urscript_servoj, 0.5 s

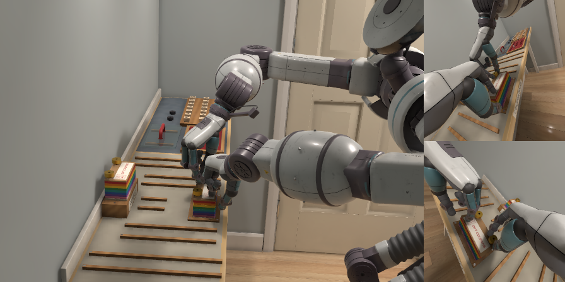R joints 126 26 -89 112 60 -67 57, 694 139 78, -1 4 -100, 82 57 1, 0, tips 8 43 154, 38 70 155, 9 55 87. L joints -25 102 52 122 115 -28 -28, 641 251 69, 13 -26 -96, -56 78 -29, 16, tips 22 -32 153, 23 -84 155, 9 -54 93. Torso joints 283. Base. Camera 616 1489 681, 3 -94 -35, -100 -5 4
servoj([2.1948, 0.4549, -1.5517, 1.9478, 1.0530, -1.1644, 1.0031]) # right
rq_move(255) # right
set_thumb([0.008, 0.043, 0.154]) # right
set_index([0.038, 0.070, 0.155]) # right
set_middle([0.009, 0.055, 0.087]) # right
servoj([-0.4391, 1.7773, 0.9105, 2.1327, 2.0027, -0.4966, -0.4889]) # left
rq_move(220) # left
set_thumb([0.022, -0.032, 0.153]) # left
set_index([0.023, -0.084, 0.155]) # left
set_middle([0.009, -0.054, 0.093]) # left
set_torso([0.283])
set_base([0.000, 0.000, 0.0000])

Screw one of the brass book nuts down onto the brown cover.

set_thumb([0.025, 0.049, 0.150]) # right
set_index([0.027, 0.065, 0.152]) # right
servoj([-0.4390, 1.7820, 0.9058, 2.1317, 1.9933, -0.4993, -0.4807]) # left
rq_move(221) # left
set_index([0.023, -0.083, 0.155]) # left
set_middle([0.008, -0.054, 0.093]) # left
